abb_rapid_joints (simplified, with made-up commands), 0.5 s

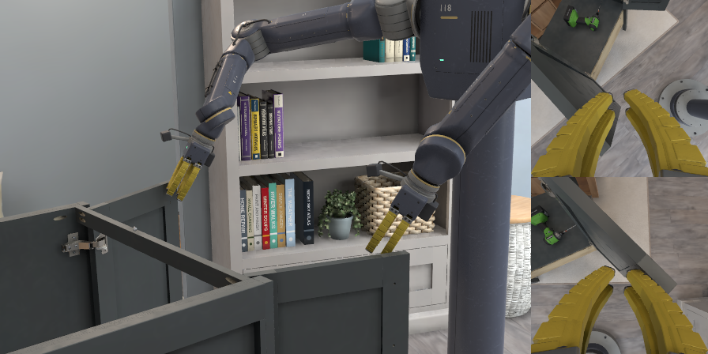R joints 64 74 -97 101 -156 64 71, 543 -600 823, 39 -30 -87, -62 -79 0, 17. L joints 99 24 -146 97 106 -9 173, 610 109 837, 18 -47 -86, -92 -38 1, 16. Camera 1823 973 1341, -70 -68 -23, -69 72 -3
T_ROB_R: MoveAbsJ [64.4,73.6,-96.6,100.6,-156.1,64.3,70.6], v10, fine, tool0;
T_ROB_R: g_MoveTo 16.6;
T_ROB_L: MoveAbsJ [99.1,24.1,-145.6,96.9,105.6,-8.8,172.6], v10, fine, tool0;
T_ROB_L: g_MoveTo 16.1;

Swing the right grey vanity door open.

T_ROB_R: MoveAbsJ [64.3,73.7,-96.4,100.3,-156.6,64.6,70.8], v20, fine, tool0;
T_ROB_R: g_MoveTo 14.9;
T_ROB_L: MoveAbsJ [99.2,24.8,-146.1,97.0,105.6,-8.6,172.8], v20, fine, tool0;
T_ROB_L: g_MoveTo 15.8;
